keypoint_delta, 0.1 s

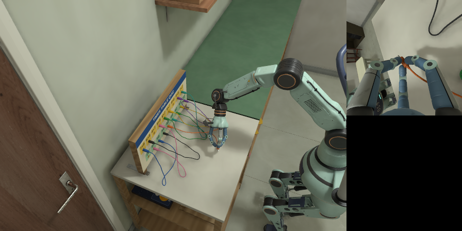R 164 1117 814, -9 75 -66, -5 66 75, 10, tips 0 -15 147, 13 2 144, -10 2 143. Base. Camera 1198, -4 73 68, 100 6 0

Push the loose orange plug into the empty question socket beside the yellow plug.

R506489506466509518471497505t500501500i485497492m513498494 B500500500
